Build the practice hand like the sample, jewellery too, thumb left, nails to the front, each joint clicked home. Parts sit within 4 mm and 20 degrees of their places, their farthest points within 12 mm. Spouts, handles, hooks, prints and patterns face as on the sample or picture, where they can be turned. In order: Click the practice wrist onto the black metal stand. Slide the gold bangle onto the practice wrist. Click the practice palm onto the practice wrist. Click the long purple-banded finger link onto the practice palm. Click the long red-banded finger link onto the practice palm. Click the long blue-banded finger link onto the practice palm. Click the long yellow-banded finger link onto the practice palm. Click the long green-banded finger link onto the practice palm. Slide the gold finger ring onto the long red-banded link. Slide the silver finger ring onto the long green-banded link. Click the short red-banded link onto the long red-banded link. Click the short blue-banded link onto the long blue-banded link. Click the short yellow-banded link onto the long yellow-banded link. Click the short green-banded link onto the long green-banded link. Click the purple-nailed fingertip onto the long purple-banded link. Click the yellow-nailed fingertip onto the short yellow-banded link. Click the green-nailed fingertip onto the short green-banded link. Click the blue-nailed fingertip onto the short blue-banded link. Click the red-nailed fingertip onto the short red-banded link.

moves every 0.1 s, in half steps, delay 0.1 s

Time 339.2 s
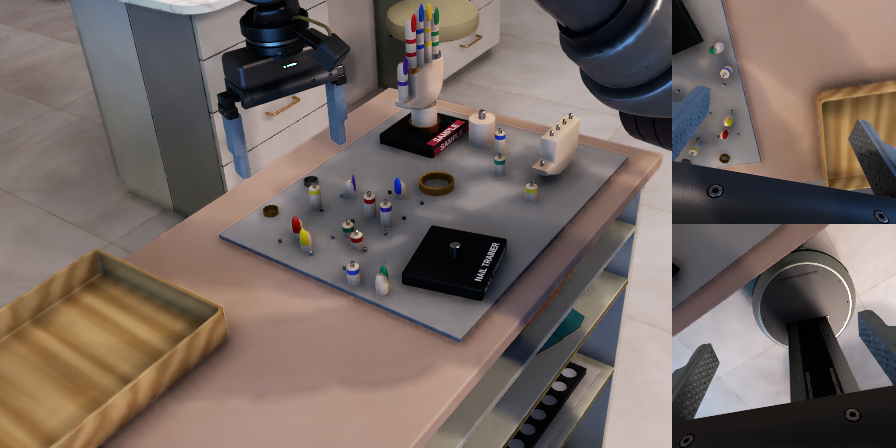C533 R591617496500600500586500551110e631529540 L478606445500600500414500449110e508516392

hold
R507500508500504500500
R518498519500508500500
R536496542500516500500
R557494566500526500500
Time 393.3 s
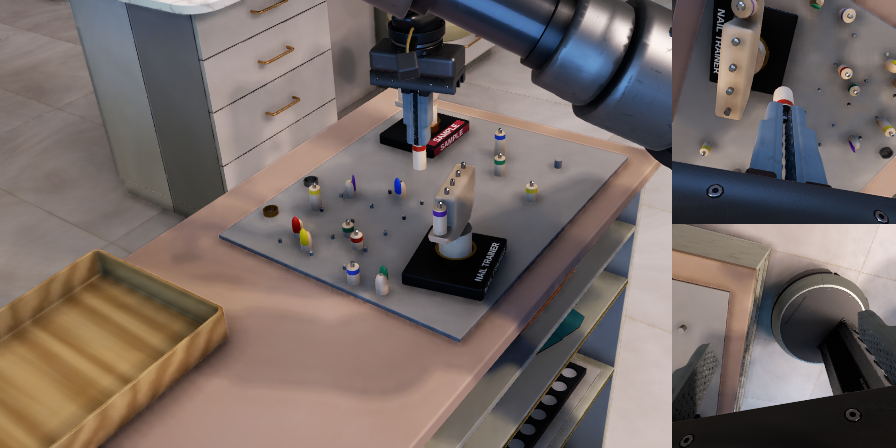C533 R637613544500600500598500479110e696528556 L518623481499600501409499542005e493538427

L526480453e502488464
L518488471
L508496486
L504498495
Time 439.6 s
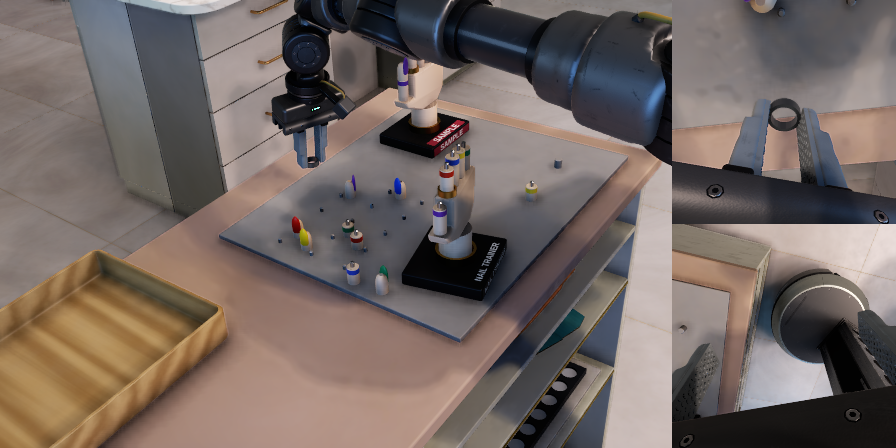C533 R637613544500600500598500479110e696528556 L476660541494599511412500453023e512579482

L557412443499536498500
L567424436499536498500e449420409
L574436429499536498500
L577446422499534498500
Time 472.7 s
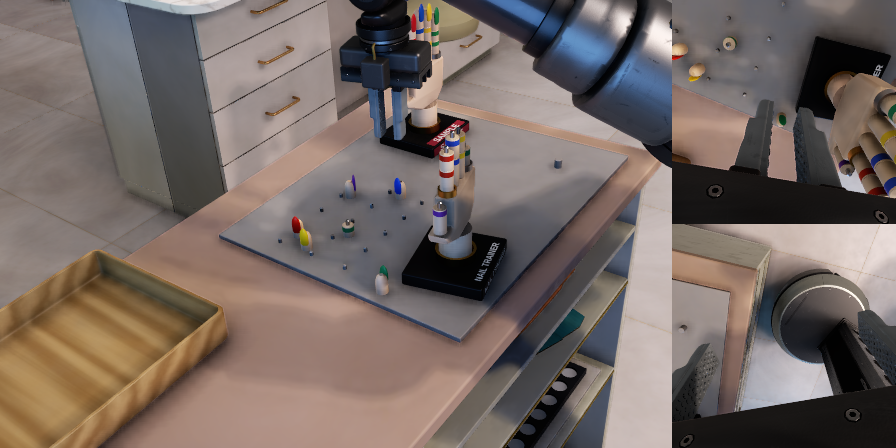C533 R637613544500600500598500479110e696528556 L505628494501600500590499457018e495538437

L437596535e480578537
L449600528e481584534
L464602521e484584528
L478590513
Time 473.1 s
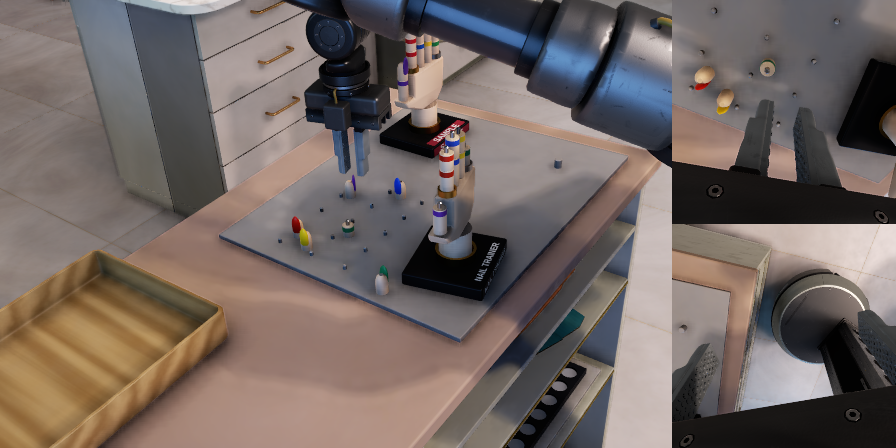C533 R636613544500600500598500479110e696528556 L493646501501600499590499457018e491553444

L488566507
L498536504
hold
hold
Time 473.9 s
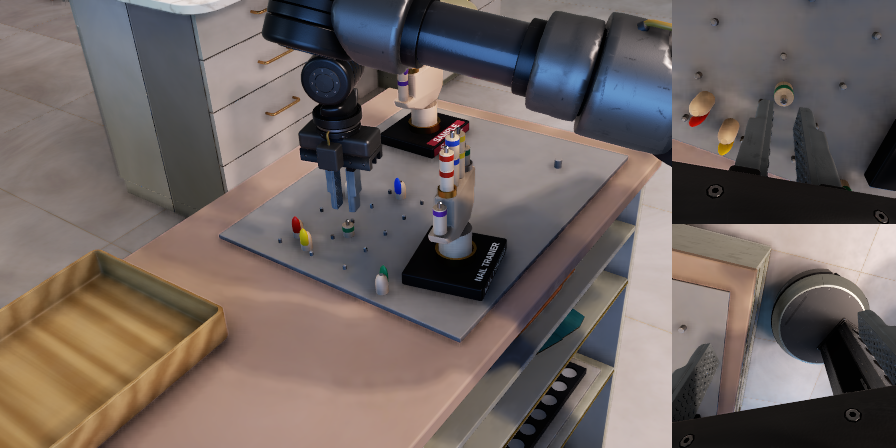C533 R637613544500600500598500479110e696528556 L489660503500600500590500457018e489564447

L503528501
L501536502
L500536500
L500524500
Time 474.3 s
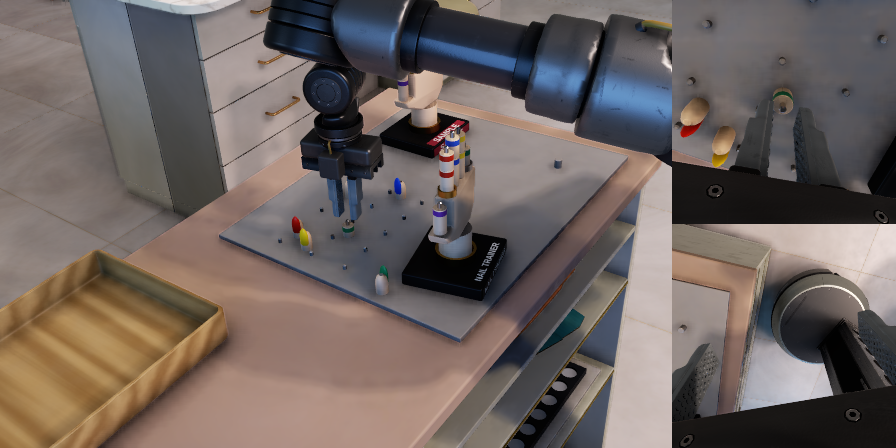C533 R637613544500600500598500479110e696528556 L490665503500600500590500457018e489567449

hold
hold
L502498499500498500482
hold
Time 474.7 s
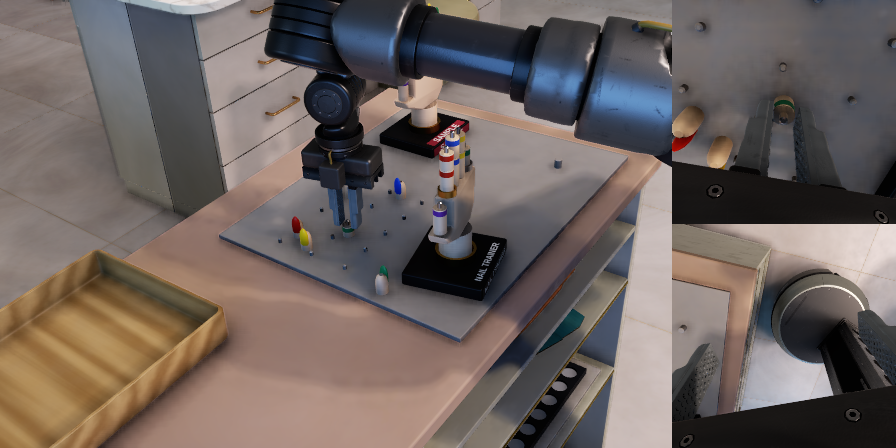C533 R637613544500600500598500479110e696528556 L490668503500600500590500457018e489569449

hold
hold
hold
hold
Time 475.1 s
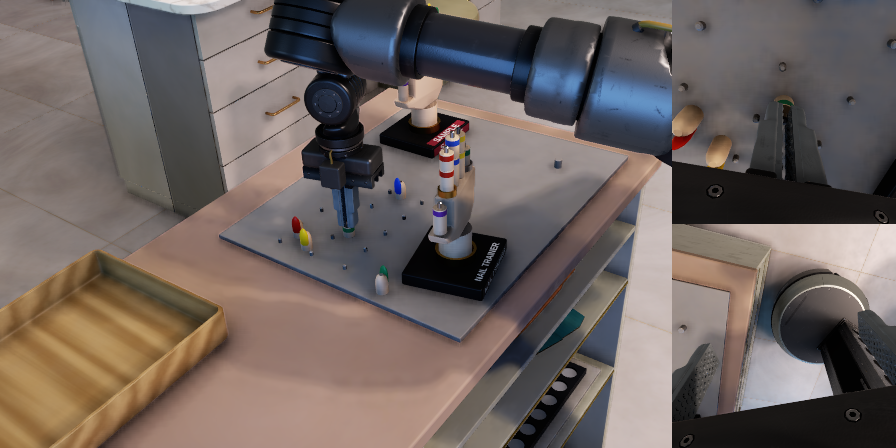C533 R637613544500600500598500479110e696528556 L490668503500600500591500458004e489569449

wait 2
L500486500
L500468500
L503436498
L510410497
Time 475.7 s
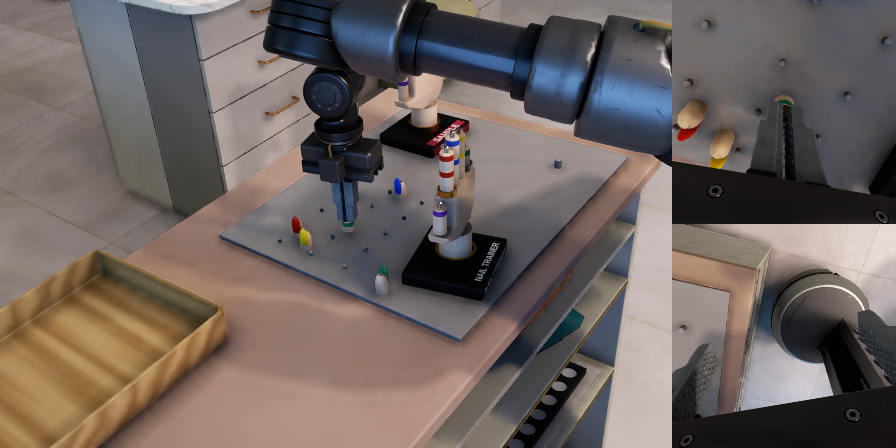C533 R637613544500600500598500479110e696528556 L490664503501600500591500458004e489567448

L517392493
L526388489e510430478
L539392484e513430474
L551396480
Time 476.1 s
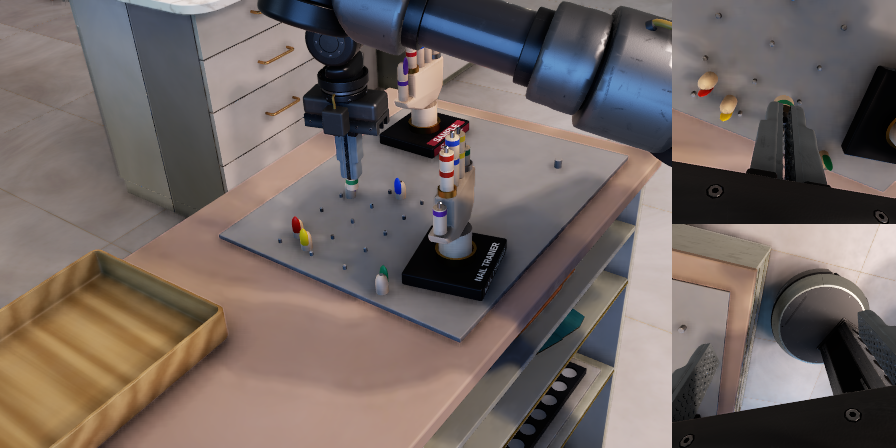C533 R637613544500600500598500479110e696528556 L494643501500600501591500458004e490556444

L562404475498502501500e517434474
L573410471e524424474
L582424466e525430476
L590434464e530432476
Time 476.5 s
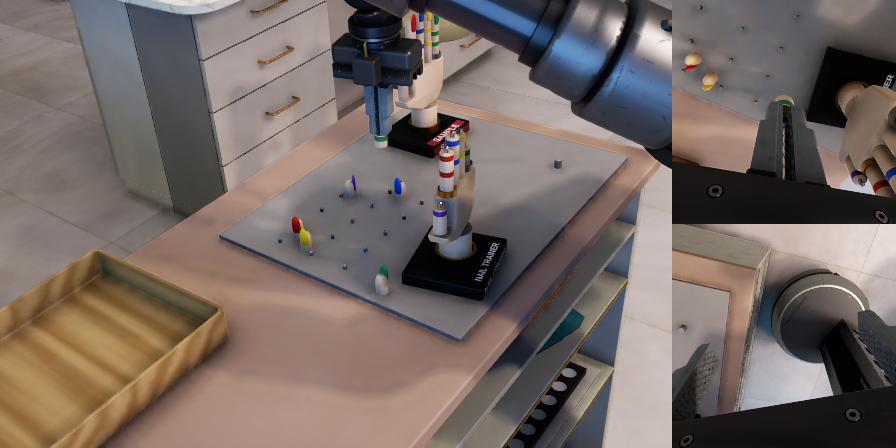C533 R637613544500600500598500479110e696528556 L506625496499600500590501457004e493542438

L594446463e527442479
L592458463e524454486
L579474468e517470493
L562488475e511482498
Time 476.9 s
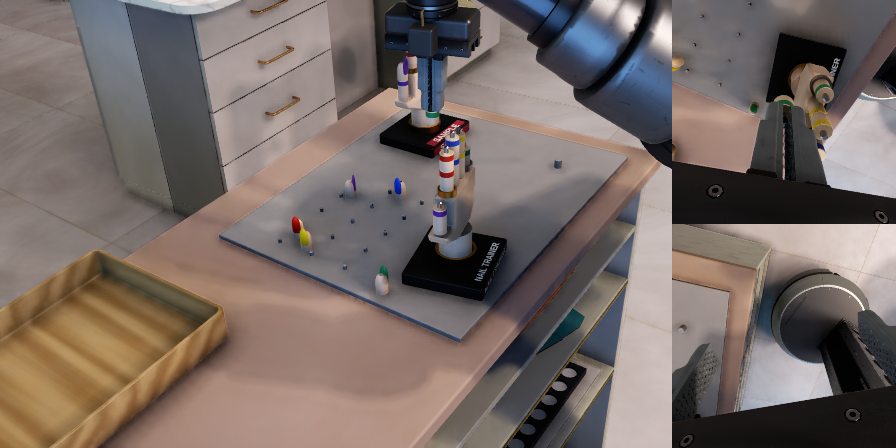C533 R637613544500600500598500479110e696528556 L524615489499600500590501457004e499531434

L542504485e505494504
L525514492
L511514496
hold
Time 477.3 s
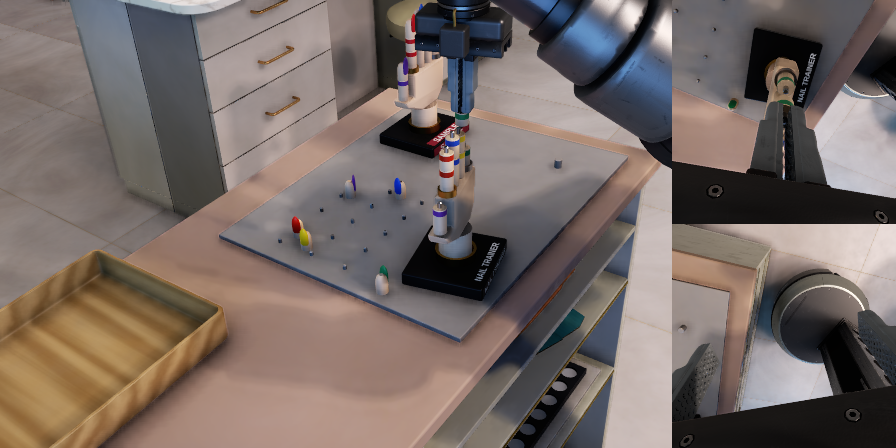C533 R637613544500600500598500479110e696528556 L531615486500600500590500457004e500528435

hold
hold
L501514502
L501528502
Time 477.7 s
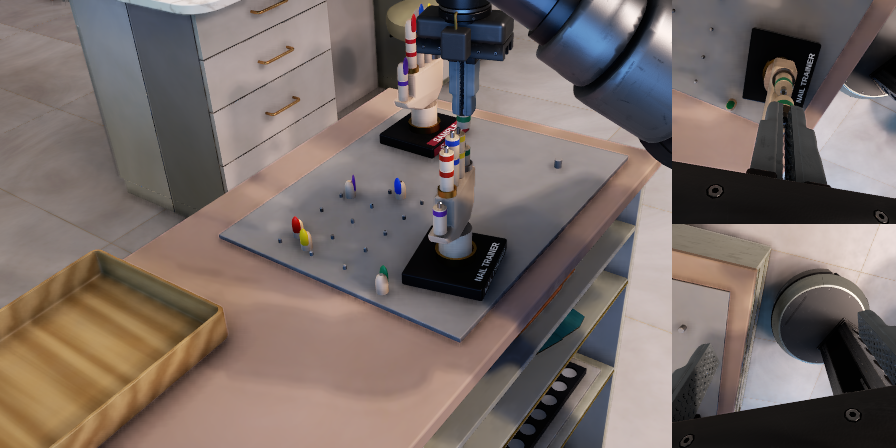C533 R637613544500600500598500479110e696528556 L531616486500600500590500457004e500529435

L501530502
L498522501
L500516500
L502514499
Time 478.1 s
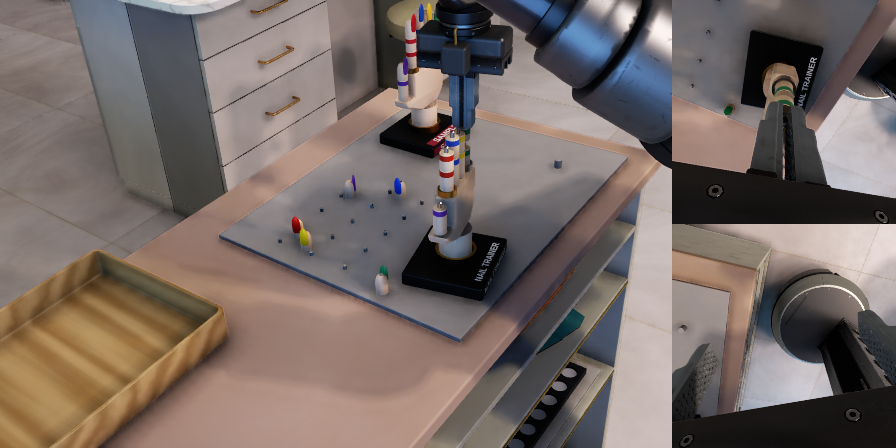C533 R637613544500600500598500479110e696528556 L531621486500600500590500457004e499532437

L502514499
L500512500
L498508501
hold
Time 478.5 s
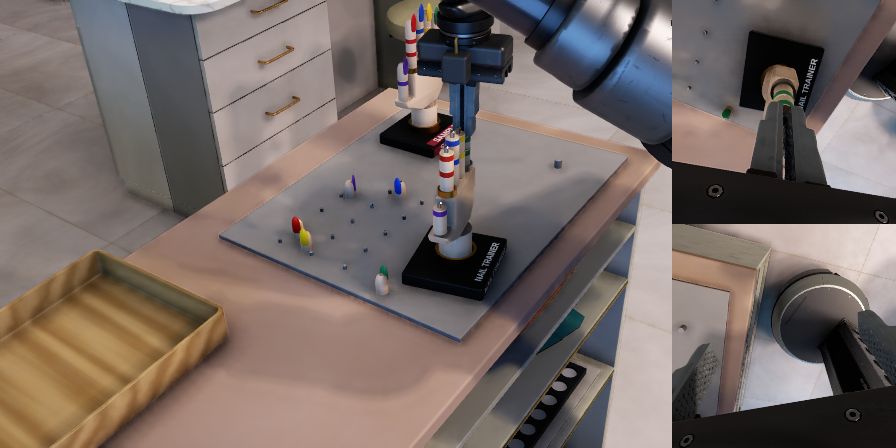C533 R637613544500600500598500479110e696528556 L532624486500600500590500457004e498533438

hold
L498512501
L497520502
L495526503
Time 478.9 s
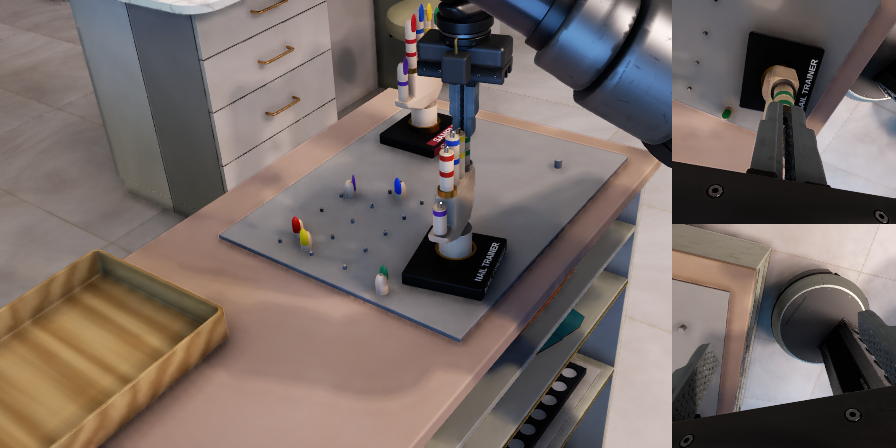C533 R637613544500600500598500479110e696528556 L531624486500600500590500457004e498534439

L495530503
L495532503
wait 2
L497516502
L500506500
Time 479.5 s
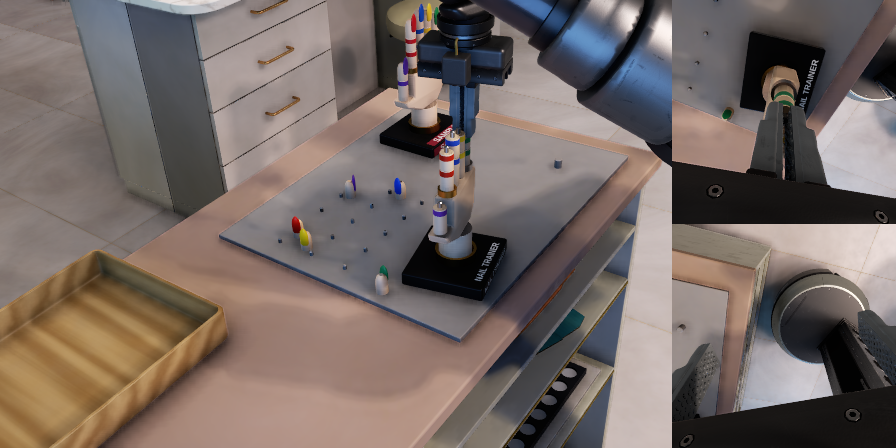C533 R637613544500600500598500479110e696528557 L531624486499600500590501457004e498534439

L500500500
L502498499e502492496
hold
hold
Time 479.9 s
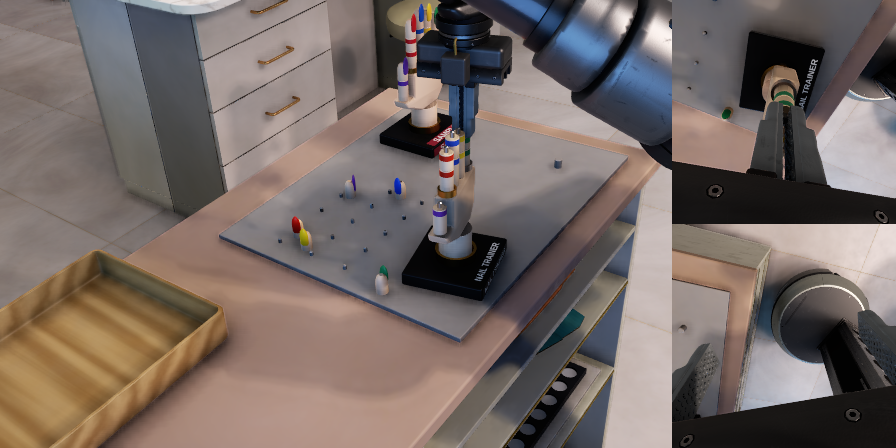C533 R636613544500600500598500479110e696528556 L531624486500600500590500457004e498534439

hold
hold
L501498502500500500510
hold
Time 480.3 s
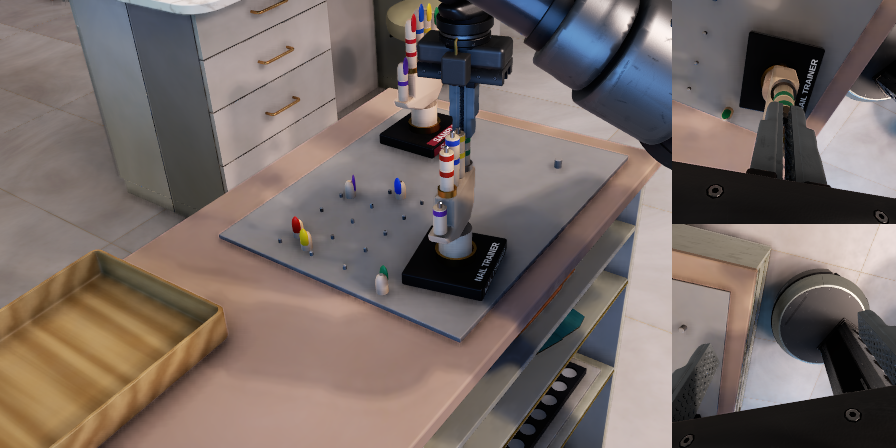C533 R637613544500600500598500479110e696528556 L531624486500600500590500457004e498533439

hold
hold
L499492498
L499480498
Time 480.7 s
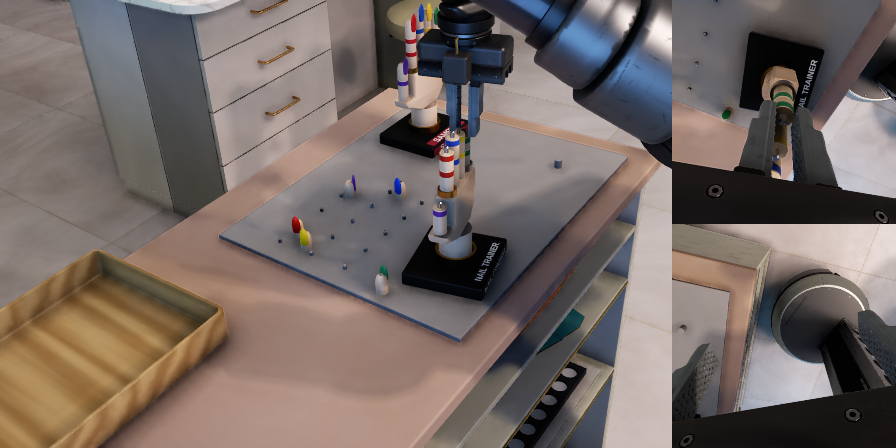C533 R637613544500600500598500479110e696528556 L532624486500600500590500457014e498533439

L498464501
L496452505500498500500
L485466518500492500500
L467500538500484500500
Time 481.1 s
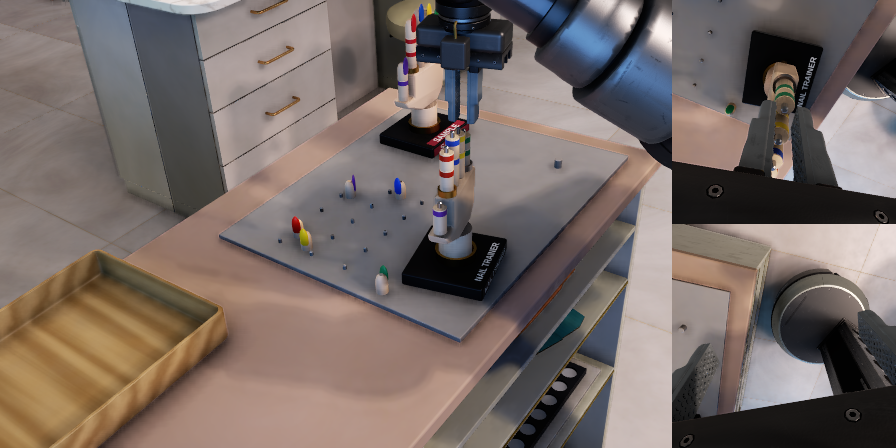C533 R637613544500600500598500479110e696528556 L531618486500600500591500458014e500530436

L451536554499478498515e495524535
L437556567500474500500
L433562572500472500500
L433564572501470502500
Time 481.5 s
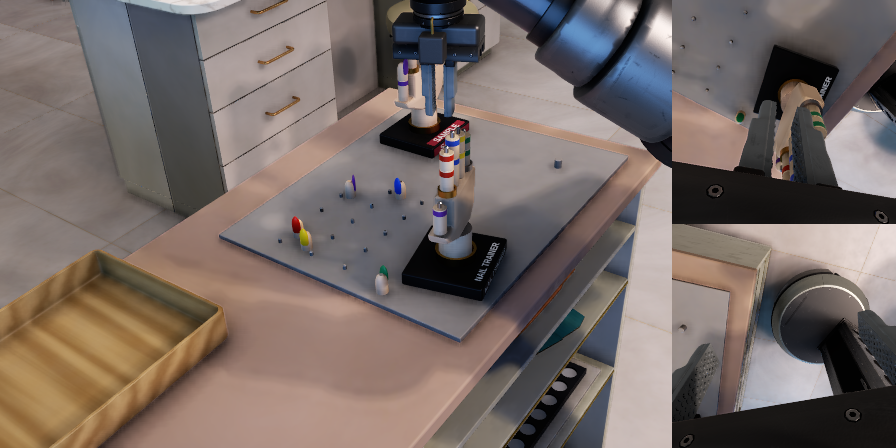C533 R637613544500600500598500479110e696528556 L523621496500600500595499470017e499533442

L433562572501470502500
L433562572501470502500
L433564572501470502500
L434564573503470501500
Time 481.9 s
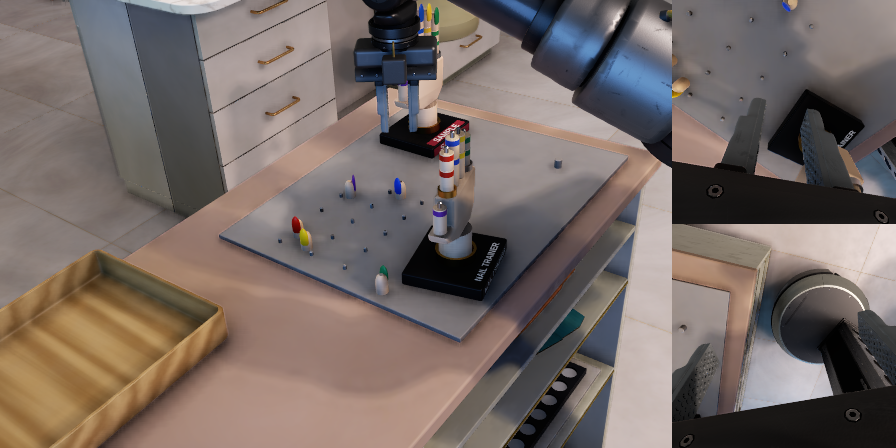C533 R637613544500600500598500479110e696528556 L510634510500600499599499490029e499543453

L436564572503470501500
L439564566501472502500
L448566558501474502500
L460570547501476502500
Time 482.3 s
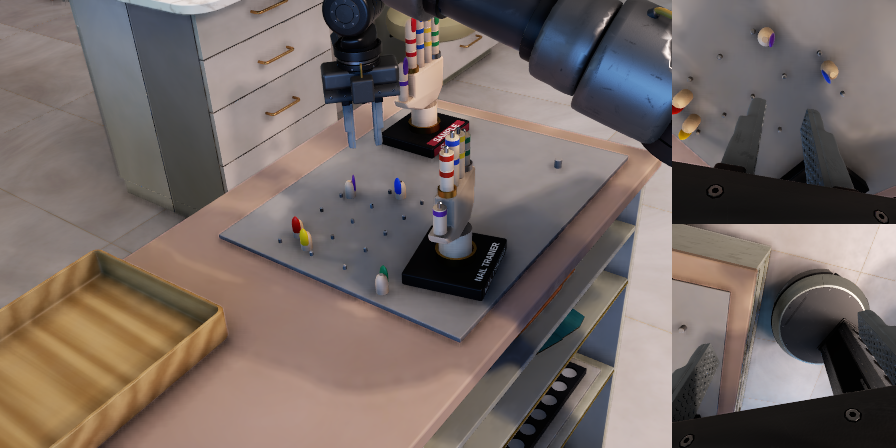C533 R637613544500600500598500479110e696528556 L497646524501600499600499510029e502555466

L473564530501480502500
L484552516501486502500
L494532506501492502500
L498516501
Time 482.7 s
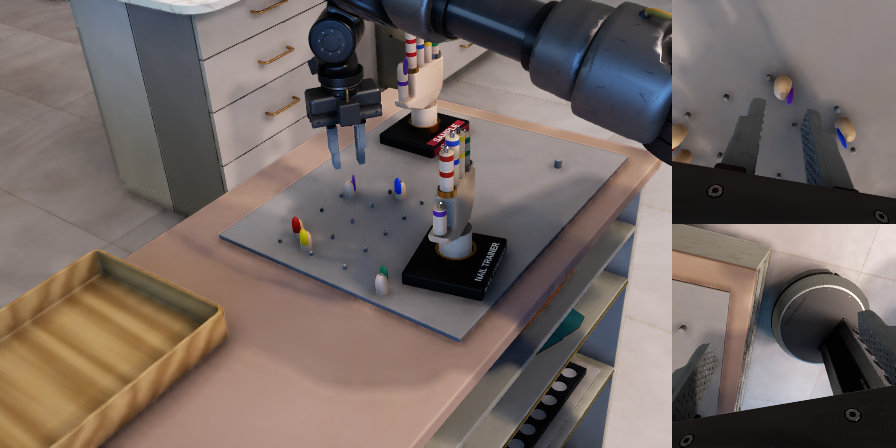C533 R637613544500600500598500479110e696528556 L491658531500600499597500523029e506566474

hold
hold
hold
L500508500e497512499
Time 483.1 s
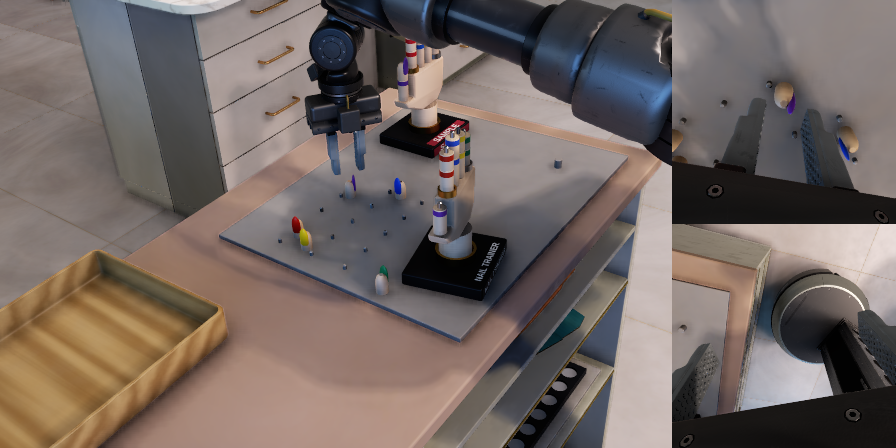C533 R637613544500600500598500479110e696528556 L491660531500600500597500525029e506568475

L500518500502502499500e495526499
L500536500e496536500
L500548500500504500500e501538506
L502546499e502532508
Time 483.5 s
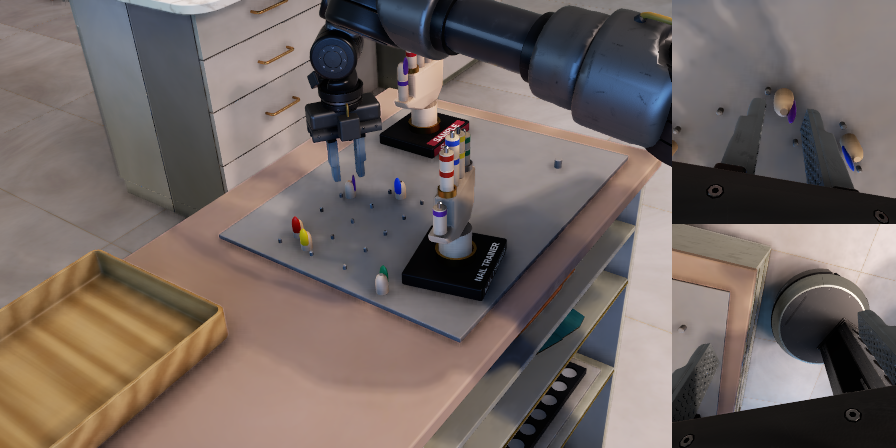C533 R637613544500600500598500479110e696528556 L491665531500600500597500524029e505572475

L501530502e500524504
Le498514501
L500506500
hold
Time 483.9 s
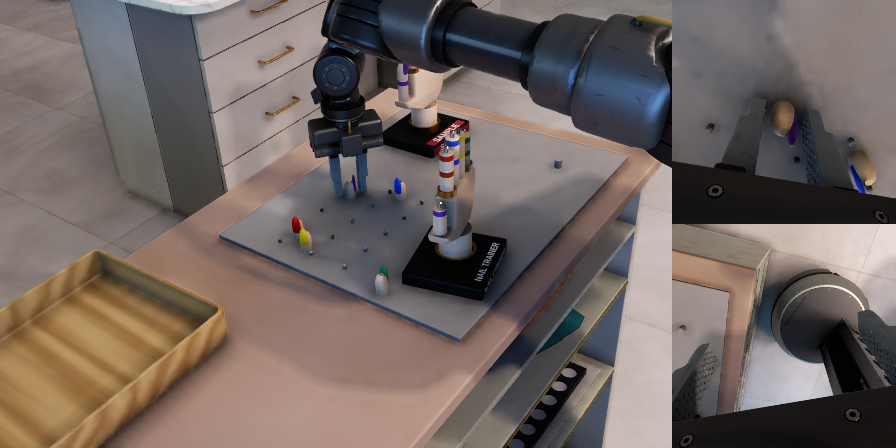C533 R637613544500600500598500479110e696528556 L491671531500600500597500523029e506577476

L500502500500500500471
hold
hold
hold
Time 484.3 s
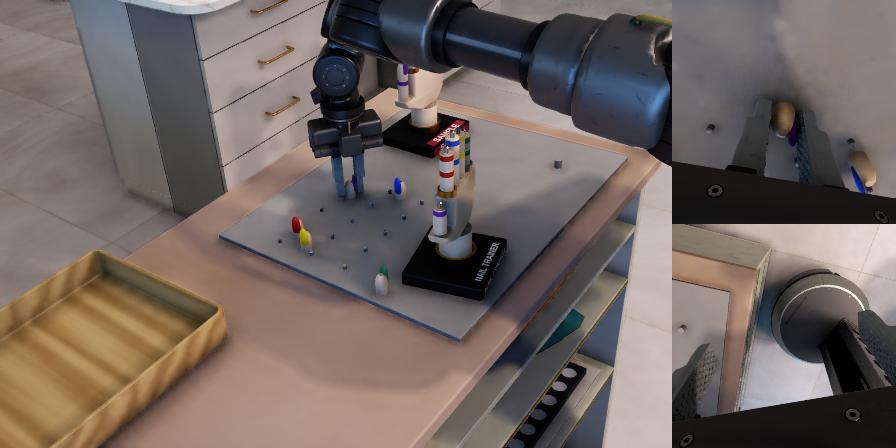C533 R637613544500600500598500479110e696528556 L491671531500600500597500523018e506577476

hold
hold
L502484499
L501464497500502500500
L504434491500508500500
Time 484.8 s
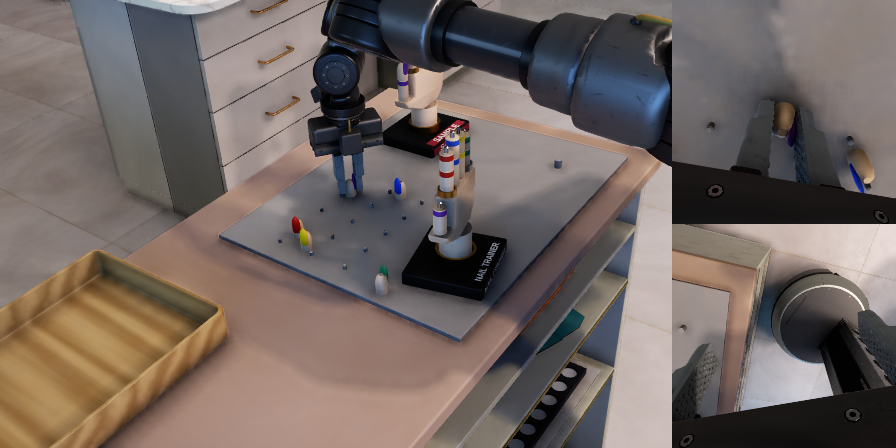C533 R637613544500600500598500479110e696528556 L491669531500600500597500523017e506577476

L510412478500514500500
L517398462500516500500
L524398446499516498500
L530406432499516498500e469426428
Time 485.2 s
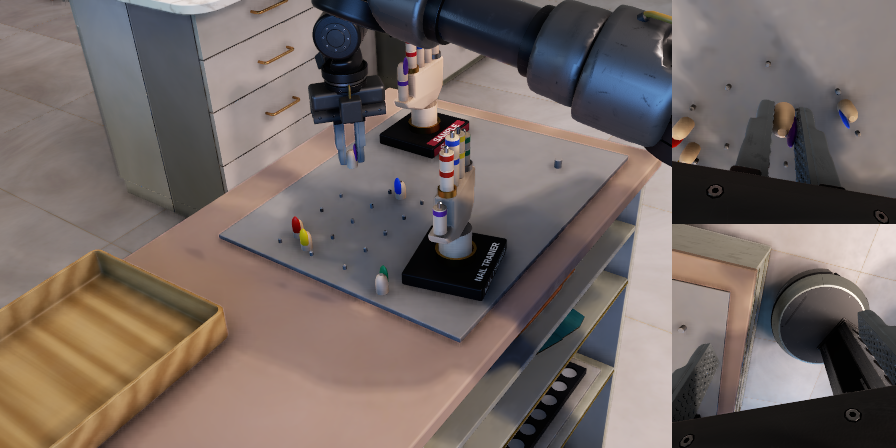C533 R637613544500600500598500479110e696528556 L493652526500600500599500514017e502565469

L535412421499516498500e470428418
L539422412500518500500e475428415
L541430409499518498500e483432415
L544438405497516499500e484444414
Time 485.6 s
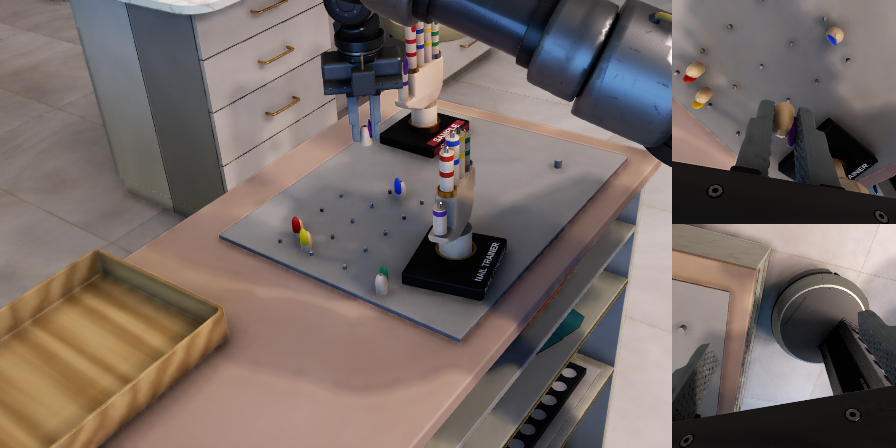C533 R637613544500600500598500479110e696528556 L500635511499600501600501502017e496551453

L545440402497516499500e486456413
L544442400497516499500e497448411
L545444402499516498500e501448411
L547444398499518498500e503458410
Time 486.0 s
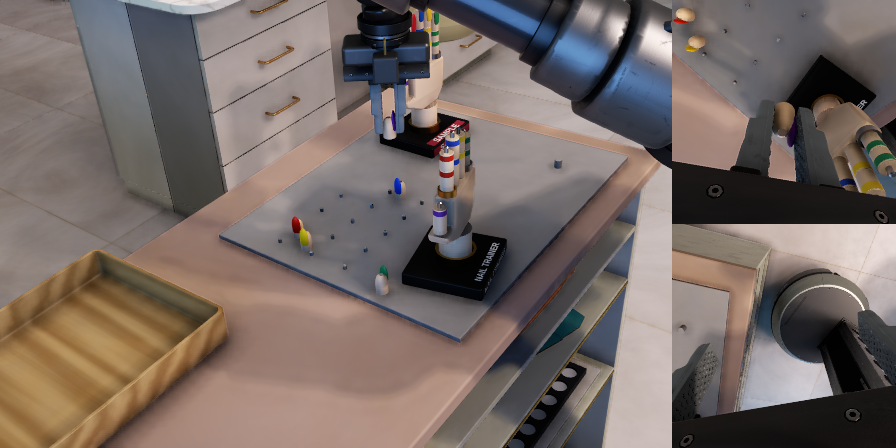C533 R637613544500600500598500479110e696528556 L508624492499600501600501491017e493540436

L546444401499518498500e501470411
L542448406497516499500e512462414
L537452416497514499500e517462423
L532462432497512499500e514474436
